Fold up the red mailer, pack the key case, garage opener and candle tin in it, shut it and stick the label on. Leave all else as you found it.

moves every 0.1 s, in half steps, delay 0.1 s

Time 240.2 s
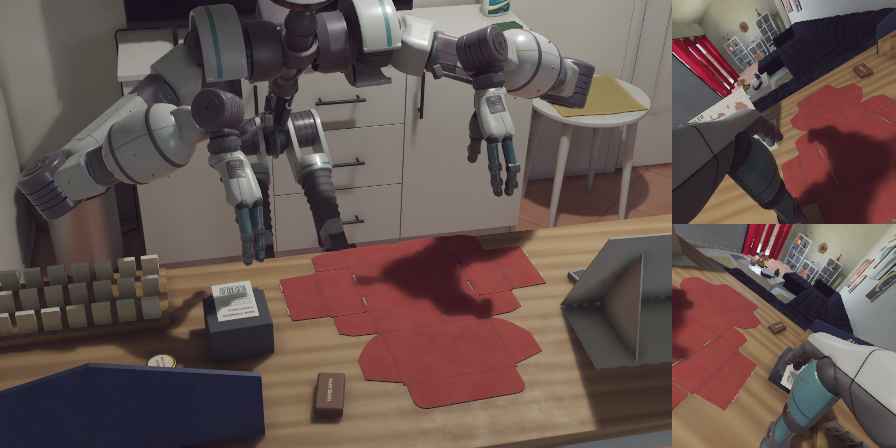C533 R454744623499600500528500404119t521486652i530630654m506630655e347742669 L577728657500600501471499596119t522514652i530370654m506370654e641723759

hold
R500494500e496488500 L500494500
R500482500e490464502 L500482500e492506490
R500464500e488444504 L500464502e488504486
R500452500e490434504 L500454502e486492484
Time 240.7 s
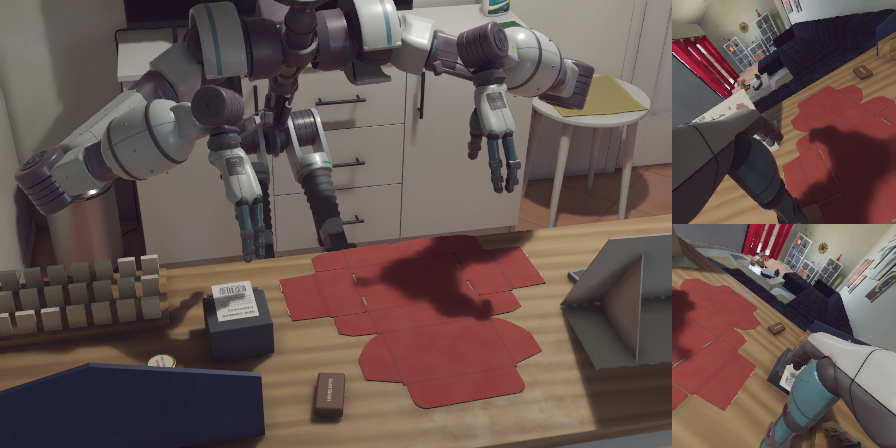C533 R454740623499600500528500404119t521486652i530630654m506630655e345735669 L577724658499600501471499596119t522514652i530370654m506370654e639723757

R500444502e492432502 L500444500e487480482
R500444500498500500500e494438502 L500444500e487478482
R500450500e496444504 L500450500e490474488
R500456500e496446504 L500456500e492472494
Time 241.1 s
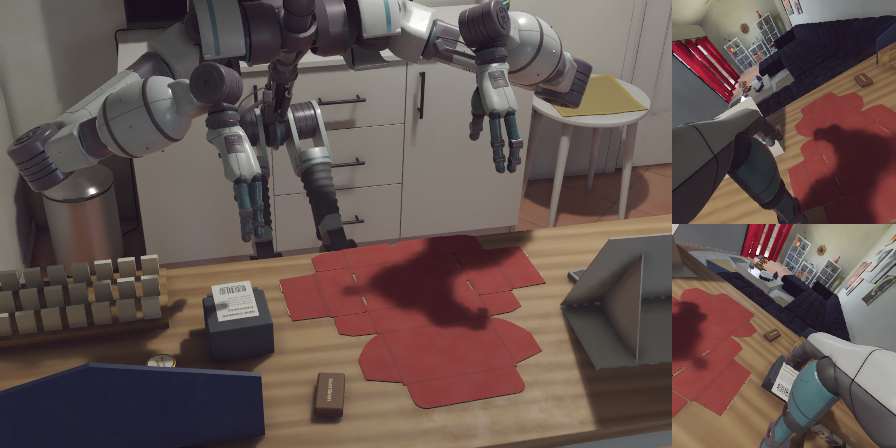C533 R454730623499600499528499404119t521486652i530630654m506630655e345725669 L577714658499600501471499596119t522514652i530370654m506370654e637720755

R500456500e496448504 L500458500e492474492
R500458500e496452504 L500458500e490476492
R500462500e496452506 L500464498e490478494
R500472500502500500500e494454508 L500474498e490480500
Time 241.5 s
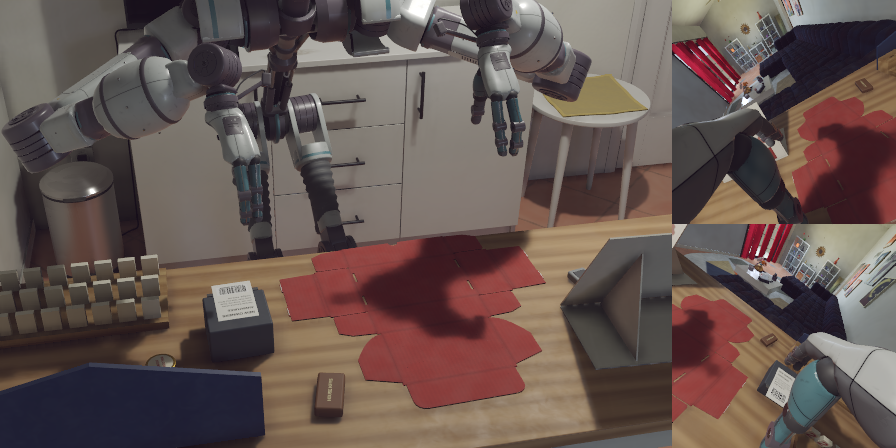C533 R454720623499600499528499404119t521486652i530630654m506630655e344714670 L578705658500600501471499596119t522514652i530370654m506370654e635714753

Re494470506 Le490496498
R500500500
hold
hold
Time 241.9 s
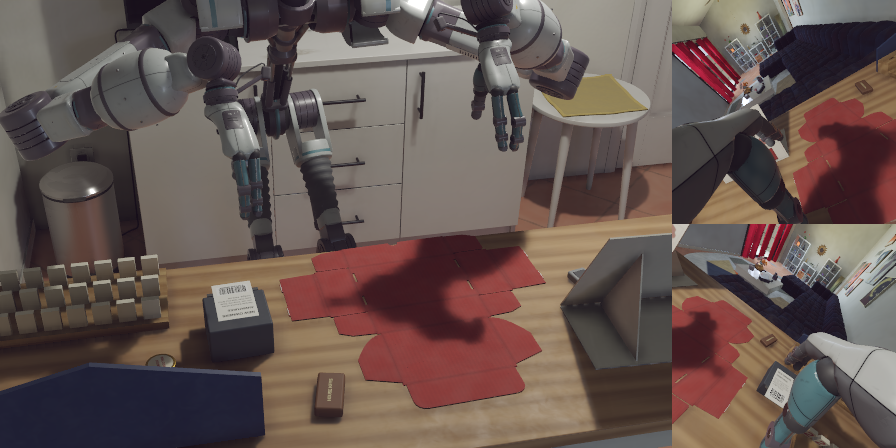C533 R454719623499600500528500404119t521486652i530630654m506630655e343707671 L577703657500600501471499596119t522514652i530370654m506370654e633713753

hold
R500498500
B497502499
B492507497
B484514495
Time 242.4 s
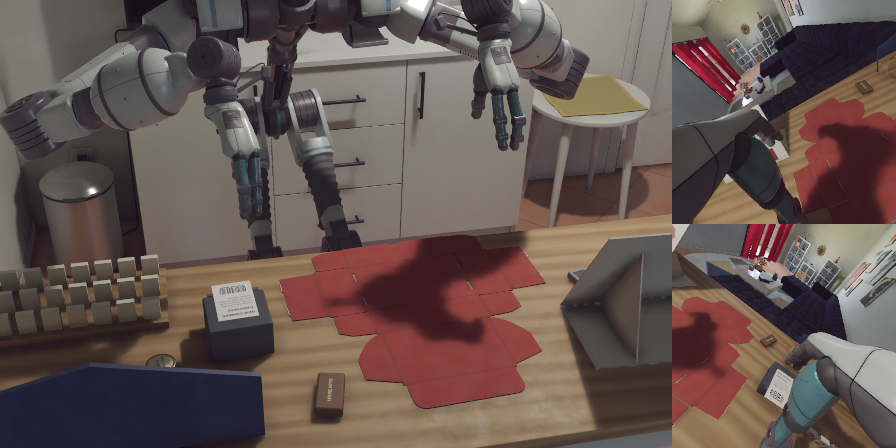C533 R454718623499600500528500404119t521486652i530630654m506630655e343707671 L577702657500600501471499596119t522514652i530370654m506370654e634713753

B476520493
B469526490
B464530488
B460533487
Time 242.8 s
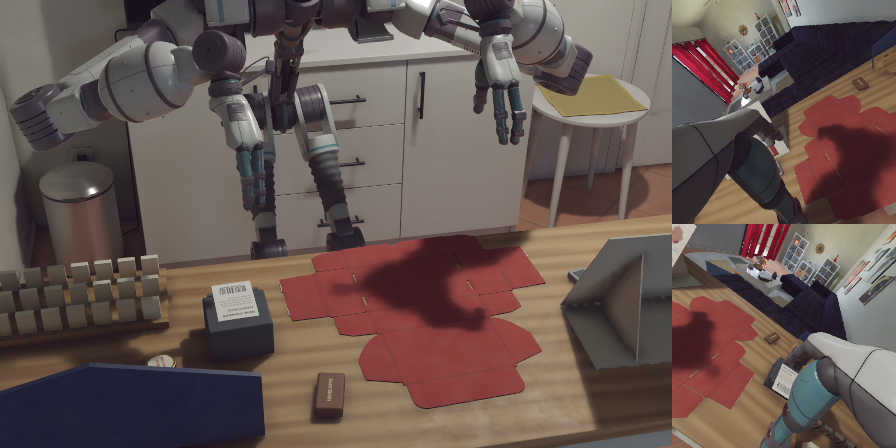C533 R456718637499600500526500403119t521486652i530630654m506630655e347707691 L580702668500600501474499596119t522514652i530370654m506370654e639713764

B458535487
B457536486
B458536486
B460534487
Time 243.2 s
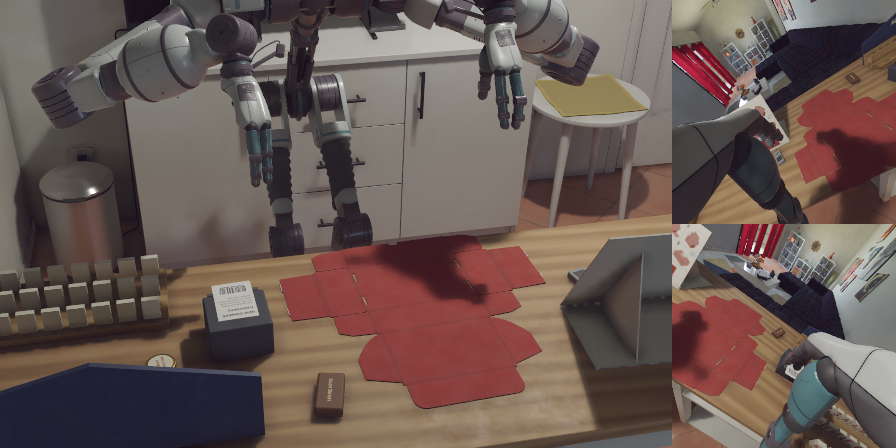C533 R458718656499600500522500403119t521486652i530630654m506630655e351708711 L584702683500600501477499597119t522514652i530370654m506370654e645713775

B464530489
B469526490
B475521492
B482515494
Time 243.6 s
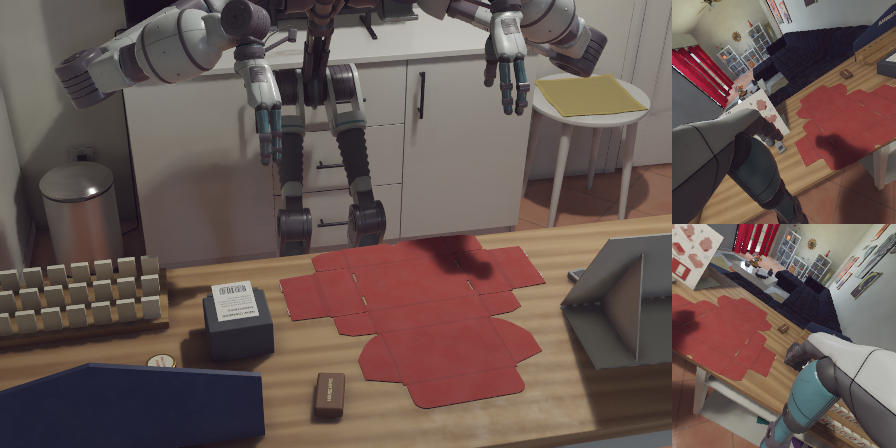C533 R462718676499600499519500402119t521486652i530630654m506630655e356707734 L589702698500600501480499598119t522514652i530370654m506370654e653713787

B490509496
hold
hold
hold
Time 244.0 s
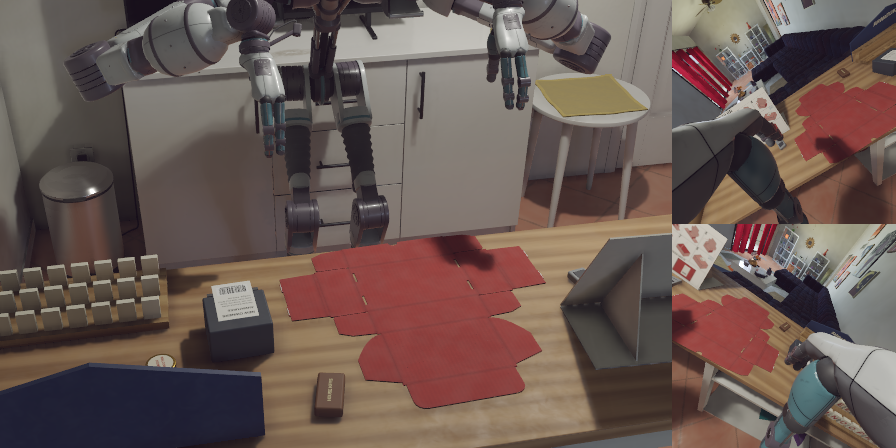C533 R464718682499600499517500402119t521486652i530630654m506630655e358707742 L590702703500600500482499598119t522514652i530370654m506370654e656713791

hold
hold
hold
hold
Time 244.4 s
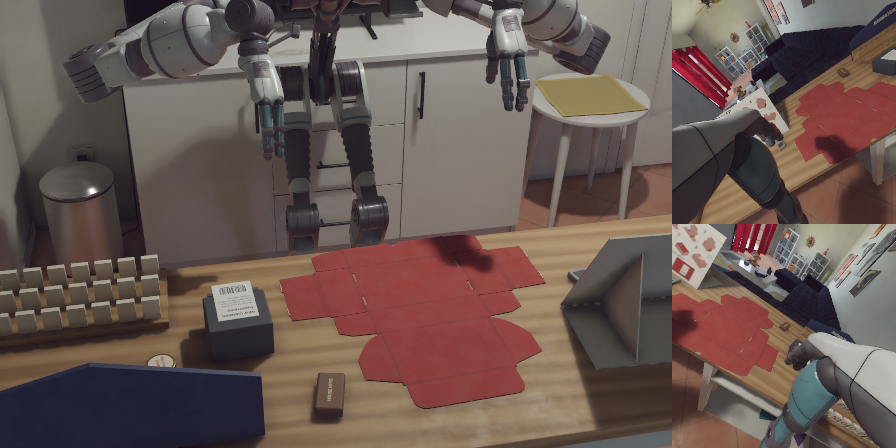C533 R463718681499600500518500402119t521486652i530630654m506630655e358707741 L590702703500600501482499598119t522514652i530370654m506370654e656713791

hold
hold
R502500500
R506502500502500496500
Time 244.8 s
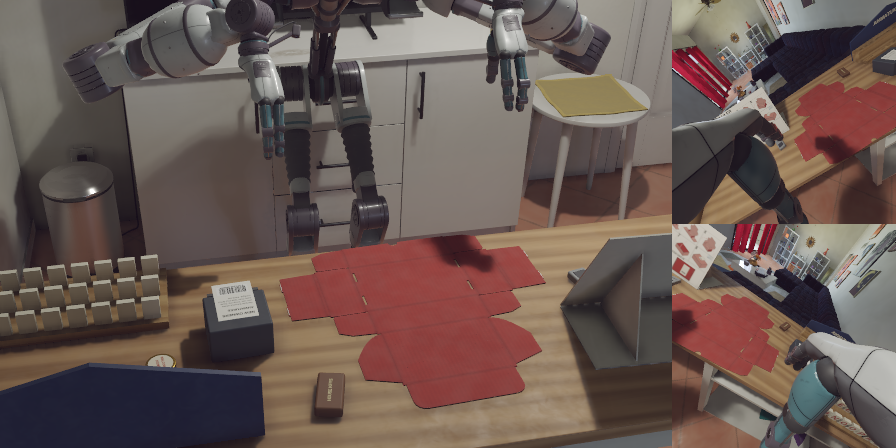C533 R463718681499600500518500402119t521486652i530630654m506630655e358708741 L590702702500600501482499598119t522514652i530370654m506370654e656713791

R514504498504498492500
R520506495506498490500
R528508495510498486500e508506494
R538508493511498480500e506510496
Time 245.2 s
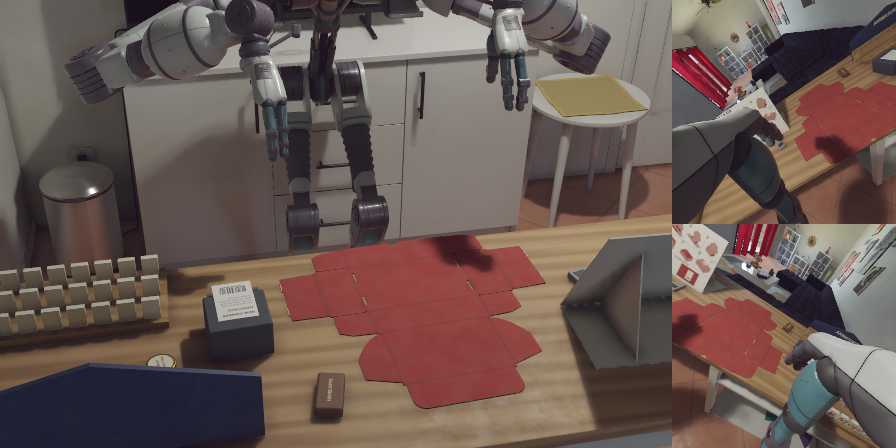C533 R466719681504600502518502402119t521486652i530630654m506630655e359709741 L590702702500600501482499598119t522514652i530370654m506370654e656713791

R544508491513498474500e510512496
R550506491515498470500e510518496
R556506490519500465500e512520496
R562502488523500461500e516524494
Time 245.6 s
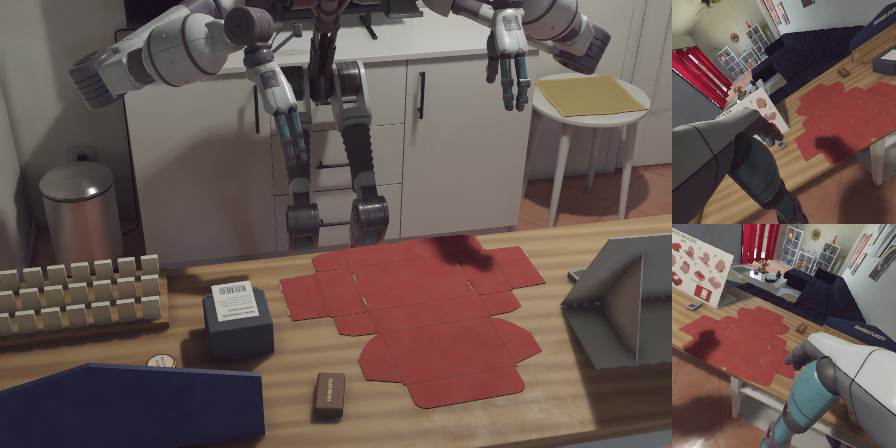C533 R476720680521597512521508403119t521486652i530630654m506630655e361711739 L590702702500600501482499598119t522514652i530370654m506370654e656713791

R566496484525502455500e516526496
R568490482527504451500e516528496
R567482476528506447500e518530495
R565472468532510443500e522534495
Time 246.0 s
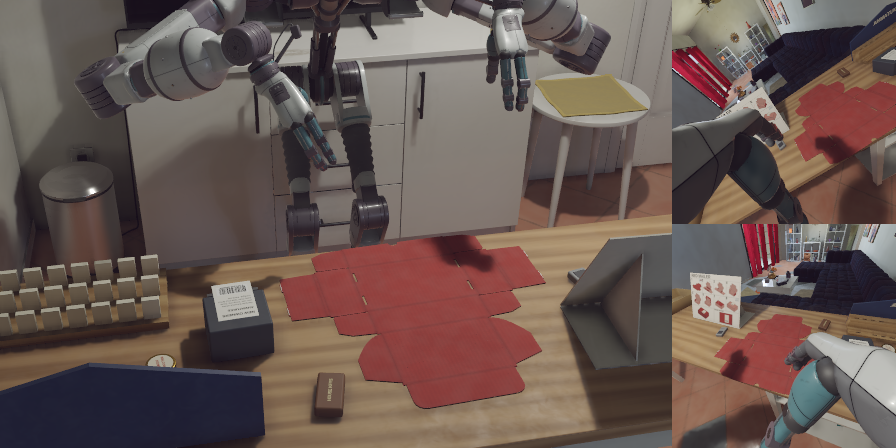C533 R493719677553579530524520405119t521486652i530630654m506630655e366718737 L590702702500600501482499598119t522514652i530370654m506370654e656713791

R561464458536514439500e524536497
R555458448540516435500e524540499
R544454435542520431500e526542499
R528452419546524431500e526544501
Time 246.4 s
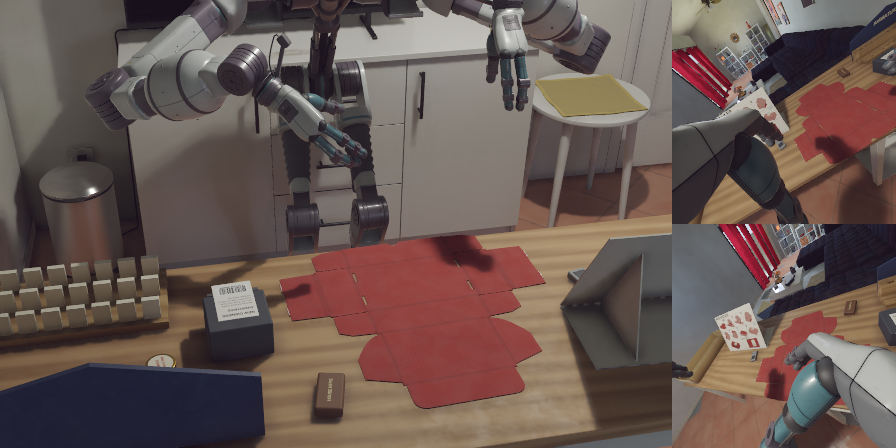C533 R506710670580545540527532409119t521486652i530630654m506630655e371724736 L590702702500600501482499598119t522514652i530370654m506370654e656712791

R509452400550530429500e528546503
R489460382554534426500e530548505
R468474367556538424500e532550507
R446492354558540422500e534548507
